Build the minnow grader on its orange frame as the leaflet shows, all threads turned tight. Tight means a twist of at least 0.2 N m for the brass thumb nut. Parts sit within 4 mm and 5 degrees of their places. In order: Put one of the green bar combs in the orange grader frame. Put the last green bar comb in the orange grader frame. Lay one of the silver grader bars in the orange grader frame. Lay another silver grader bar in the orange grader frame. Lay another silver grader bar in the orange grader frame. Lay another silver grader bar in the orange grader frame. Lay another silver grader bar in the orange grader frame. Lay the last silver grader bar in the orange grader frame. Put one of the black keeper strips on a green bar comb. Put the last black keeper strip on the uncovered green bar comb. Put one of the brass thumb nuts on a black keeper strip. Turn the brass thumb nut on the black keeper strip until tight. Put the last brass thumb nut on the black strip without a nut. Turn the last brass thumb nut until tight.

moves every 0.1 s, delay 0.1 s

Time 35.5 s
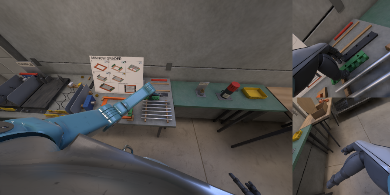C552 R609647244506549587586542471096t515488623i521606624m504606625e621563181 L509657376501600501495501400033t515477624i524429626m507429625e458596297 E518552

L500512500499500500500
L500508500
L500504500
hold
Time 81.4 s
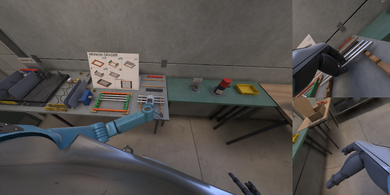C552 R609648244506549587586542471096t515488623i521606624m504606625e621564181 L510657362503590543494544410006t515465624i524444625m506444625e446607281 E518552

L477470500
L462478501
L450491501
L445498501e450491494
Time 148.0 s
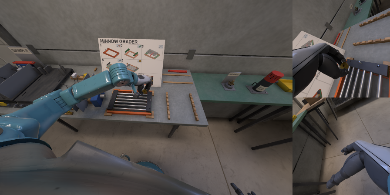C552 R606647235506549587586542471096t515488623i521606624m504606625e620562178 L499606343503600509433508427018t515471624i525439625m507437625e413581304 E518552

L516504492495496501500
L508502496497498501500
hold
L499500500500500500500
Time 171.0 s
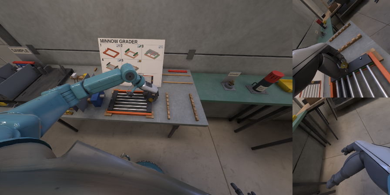C552 R606647235506549587586542471096t515488623i521606624m504606625e620562178 L507619339501600500401501489017t516471624i525438626m506440626e417577309 E518552

L499500498500516501500
L500500498500521501500
L499500499500524500500
L499500499500526500500
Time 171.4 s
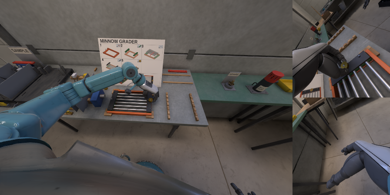C552 R606647235506549587586542471096t515488623i521606624m504606625e620562178 L507619338501600501400501510016t516471624i525438626m506440626e420576311 E518552

L499500499500526501500
L500500499500525501500t502477492i497514495m499509495
L499500499500523501500t502475491i497515494m499510495
L499499499500520501500t502474490
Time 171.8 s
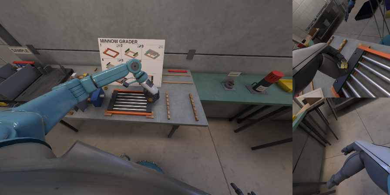C552 R606647235506549587586542471096t515488623i521606624m504606625e620562178 L507619338501600500411501545016t516471624i525438626m506441625e427574314 E518552

L499499499500514501500i497516494
Le504495503
hold
L499499499500500500500
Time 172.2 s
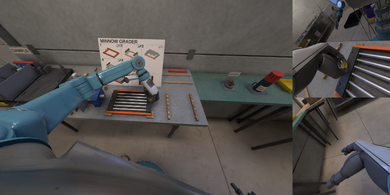C552 R606647235506549587586542471096t515488623i521606624m504606625e620562178 L507619338500600500422500562016t517471624i525438626m505442625e432572316 E518552

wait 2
Lt500487497i498508498m500505498
Lt500501500i500501500m500501500
Li500499500m500499500
Lt500501500i500498500m500498500
Lt500501499m500498499
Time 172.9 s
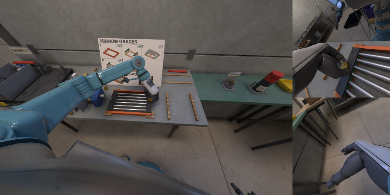C552 R606647235506549587586542471096t515488623i521606624m504606625e620562178 L507619338501600500422501562019t517473625i525437626m505441626e432572316 E518552

L500500500t500502500i500497500m500497500
Lt499507499i500493499m500489499
Lt499505500m501489500
Lt499502500m501493500
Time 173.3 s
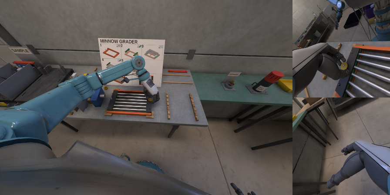C552 R606647235506549587586542471096t515488623i521606624m504606625e620562178 L507618338501600500422500562029t516477624i524432626m505433625e432572316 E518552

Li500499500
L500500500500495500500
L500500500500485500500
L499501500500475500500
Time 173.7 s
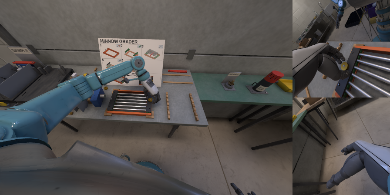C552 R606647235506549587586542471096t515488623i521606624m504606625e620562178 L507618338500600500418500558034t516478624i524429625m506429625e431572316 E518552

L499500500500467500500
L499500500500462500500
L499500500500459500500
L499500500500456499500
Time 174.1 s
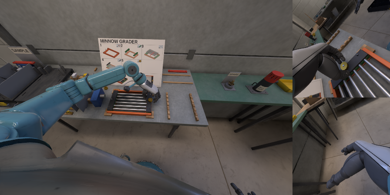C552 R606647235506549587586542471096t515488623i521606624m504606625e620562178 L507619338500600500401500512033t516478624i524429625m506429625e421574312 E518552

L500500499500455499500
L500499499500457499500
L500499500500460499500
L500500501500464500500
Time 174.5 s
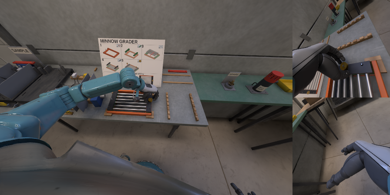C552 R607647235506549587586542471096t515488623i521606624m504606625e620562178 L506619338500600500413501451033t516478624i524429625m506429625e415578308 E518552

L500501501500469500500
L500500501500479500500
L500500500500490500500
hold
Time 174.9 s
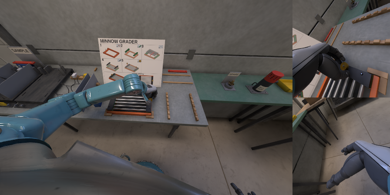C552 R606647235506549587586542471096t515488623i521606624m504606625e620562178 L506618338500600500437501422033t516478624i524429625m506429625e419584305 E518552

L500500500
hold
Lt499495500i500505500m500505500
hold
Lm500505500
Lt500496500i499505500m500505500
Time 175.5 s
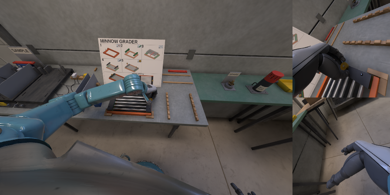C552 R607647235506549587586542471096t515488623i521606624m504606625e620562178 L506619338500600500438501422027t515475624i524433625m506432625e420584305 E518552

Lt500496500i500505500m500505500
Lt500501500i500505500m500505500
Lt500501500i500500499m500505500
Lt500495499i499503499m500502499
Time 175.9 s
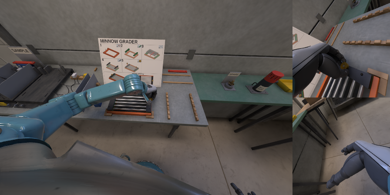C552 R606647235506549587586542471096t515488623i521606624m504606625e620562178 L506618338500600500438501422021t515474625i524437626m506438626e420584305 E518552

Lt501484496i498507498m500505497
Lt502475492i498511497m499508495
L500500500500503500500t502480494i499509497m500507496
L500500500500510500500i499510497m500507497
L500500500500516500500t502482495
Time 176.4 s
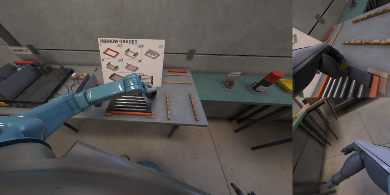C552 R606647235506549587586542471096t515488623i521606624m504606625e620562178 L506619338500600500435500424017t515471624i524437625m506439624e420584305 E518552

L500500500500521500500t502481494i498511497m499507497
L500500500500524500500t501478493i498512496m499508497
L500500500500526500500t500476491i498514495m499509496
L500500500500526500500t499475491i498515495
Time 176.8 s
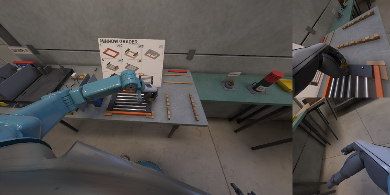C552 R607647235506549587586542471096t515488623i521606624m504606625e620562178 L506619338500600500415500447017t518470624i524437626m506440624e416580307 E518552

L501500500500526500500
L501500500500523500500t497476491
L501499500500519500500
L500499499500514500500
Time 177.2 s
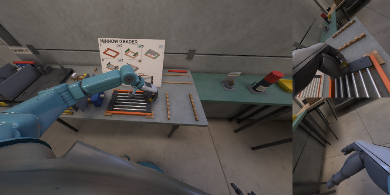C552 R607647235506549587586542471096t515488623i521606624m504606625e620562178 L506619339500600500402500479015t519470624i525437625m505441624e415576309 E518552

hold
Lt495477491
hold
Lt494477491
Lt496488497i498508498m501504499
Lt501500500i500501500m500501500
Lt500501500i500499500m500499500
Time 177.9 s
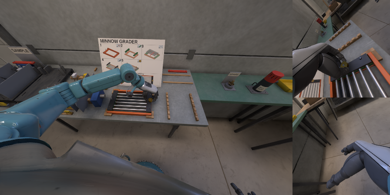C552 R607647235506549587586542471096t515488623i521606624m504606625e620562178 L506619338501600500401501488016t519470624i525436626m505440625e416575310 E518552

L500500499500501500500t500501500i500499500m500498500
Lt499502500i500498500
Lt499502500i500497500m500497500
Lt497507500i500494500m500491500
Lt496505500i499495499m501489500
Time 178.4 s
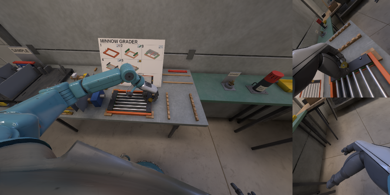C552 R607647235506549587586542471096t515488623i521606624m504606625e620562178 L506618338501600500401501488022t520472624i525434626m505438625e416575310 E518552

Lm502491500
Lt497501500m501497500
L500500501500492500500m501501500
L500500501500478500500
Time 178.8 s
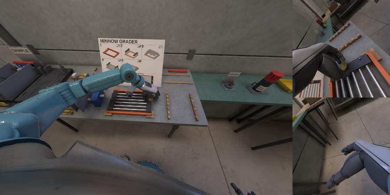C552 R607647235506549587586542471096t515488623i521606624m504606625e620562178 L506618338501600500401501489034t516477624i524429625m506427625e416575310 E518552

L501500500500476500500
L501500500500486500500
hold
L500500500
